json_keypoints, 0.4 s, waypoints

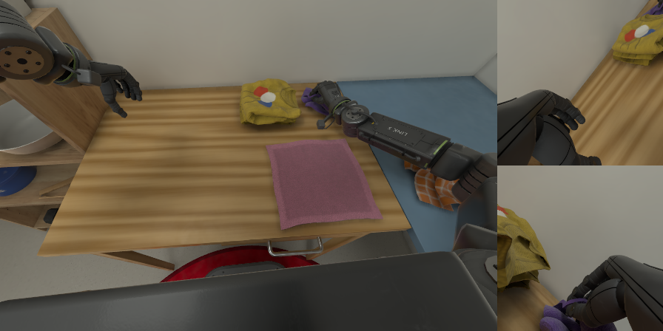R 670 -290 827, 71 14 -70, 68 14 72, 0, tips 13 32 105, 19 43 106, 1 41 106, -11 38 102, -24 39 92. L 499 226 972, 0 0 -100, -95 30 0, 44, tips 12 -11 104, 18 -68 106, 3 -68 105, -10 -68 102, -23 -70 92. Base. Head -6 57. Camera 123 -7 1265, 54 -5 -84, -10 -100 0
{"right": {"points": [585.3, -306.7, 910.7, 663.1, -291.7, 820.0, 676.8, -288.9, 834.4], "thumb": [13.5, 31.8, 104.8], "index": [18.8, 42.6, 105.6], "middle": [1.3, 41.4, 105.8], "ring": [-10.7, 38.5, 102.3], "little": [-23.5, 39.5, 91.9]}, "left": {"points": [499.4, 226.2, 1091.9, 468.8, 235.4, 971.9, 530.0, 216.4, 971.9], "thumb": [12.1, -11.2, 104.4], "index": [17.7, -67.9, 105.5], "middle": [3.5, -67.8, 104.9], "ring": [-10.1, -68.0, 101.8], "little": [-23.4, -69.9, 92.0]}, "base": [0.0, 0.0, 0.000], "head": [-0.100, 1.000]}

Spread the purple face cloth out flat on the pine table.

{"right": {"points": [584.2, -309.5, 948.3, 655.5, -295.2, 852.4, 670.1, -292.3, 865.8], "thumb": [15.6, 57.6, 92.7], "index": [15.8, 27.4, 98.6], "middle": [3.7, 33.0, 101.2], "ring": [-10.6, 37.9, 102.6], "little": [-23.5, 39.4, 91.9]}, "left": {"points": [499.5, 226.3, 1091.9, 468.7, 235.6, 971.9, 530.2, 216.4, 971.9], "thumb": [12.2, -11.0, 104.4], "index": [17.7, -67.6, 105.5], "middle": [3.5, -67.9, 104.9], "ring": [-10.1, -68.1, 101.8], "little": [-23.3, -70.0, 92.0]}, "base": [0.1, 0.0, 0.000], "head": [-0.100, 0.998]}
